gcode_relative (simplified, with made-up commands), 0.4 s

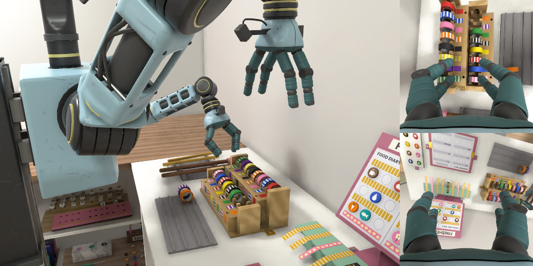R 392 -267 416, 0 0 -100, 0 100 0, 112, tips 19 -66 131, 19 66 131, -19 66 131, -19 -66 131. L 507 93 165, 2 -55 -84, -98 17 -13, 44, tips 19 30 131, 19 -30 131, -19 -30 131, -19 30 131. Base. Camera -15 -735 532, 44 85 -30, 88 -47 -3

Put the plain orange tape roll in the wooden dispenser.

T1 G91 G1 X-0.3 Y0.4 Z0.2
T2 G91 G1 X-78.5 Y5.5 Z-22.2 A-5.9 B3.6 C1.1 S47.8
T2 M100 (thumb) 0.0 1.8 0.0
T2 M100 (index) 0.0 -1.7 0.0
T2 M100 (middle) 0.0 -1.1 0.1
T2 M100 (ring) 0.0 1.1 -0.1
